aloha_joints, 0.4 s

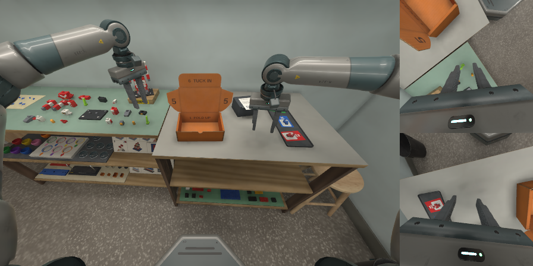R joints 108 45 -105 111 -86 93 -93, 573 -281 92, 3 -19 -98, 39 91 -16, 62. L joints 104 40 -92 86 -80 98 -74, 667 274 160, 0 0 -100, -86 51 0, 40. Torso joints 551. Base. Head 0 45. Camera 137 1 499, 71 0 -71, 0 -100 0
[1.819, 0.702, -1.608, 1.497, -1.390, 1.703, -1.300, 0.31, 1.881, 0.783, -1.825, 1.938, -1.497, 1.621, -1.625, 0.48, 0.551, 0.000, 0.000, 0.000, 0.001, 0.784]

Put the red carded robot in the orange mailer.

[1.821, 0.701, -1.610, 1.495, -1.392, 1.706, -1.296, 0.31, 1.878, 1.030, -1.849, 1.936, -1.470, 1.580, -1.127, 0.48, 0.551, 0.000, 0.000, 0.000, 0.001, 0.784]
